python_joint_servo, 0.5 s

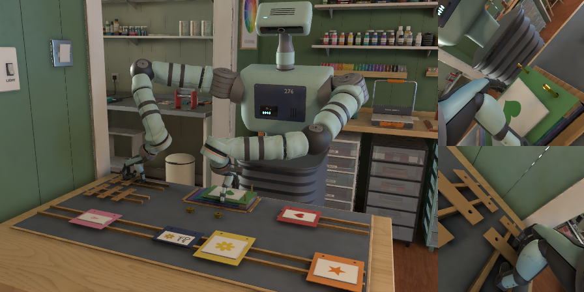R joints 91 85 -123 120 -155 92 -51, 370 -461 791, 0 -4 -100, 2 -100 4, 22, tips 13 15 90, 14 62 91, 5 37 61. L joints 78 6 -67 62 143 -122 -68, 381 -82 810, -3 -3 -100, 100 1 -3, 81, tips 13 21 97, 18 -100 98, 3 -99 100. Torso joints 211. Base. Camera 1476 342 1267, -89 -38 -24, -39 92 2
right.servo_j([1.584, 1.488, -2.154, 2.096, -2.700, 1.614, -0.885])
right.gripper.move(0.022)
right.move_thumb(0.013, 0.015, 0.090)
right.move_index(0.014, 0.062, 0.091)
right.move_middle(0.005, 0.037, 0.061)
left.servo_j([1.358, 0.105, -1.166, 1.083, 2.496, -2.127, -1.182])
left.gripper.move(0.081)
left.move_thumb(0.013, 0.021, 0.097)
left.move_index(0.018, -0.100, 0.098)
left.move_middle(0.003, -0.099, 0.100)
torso.move(0.211)
base.move(0.000, 0.000, 0.000)

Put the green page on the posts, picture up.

right.servo_j([1.581, 1.486, -2.153, 2.094, -2.699, 1.613, -0.882])
right.gripper.move(0.015)
right.move_thumb(0.014, 0.021, 0.090)
right.move_index(0.015, 0.058, 0.091)
right.move_middle(0.005, 0.037, 0.062)
left.move_thumb(0.013, 0.020, 0.098)
left.move_index(0.018, -0.099, 0.098)
left.move_middle(0.003, -0.098, 0.100)
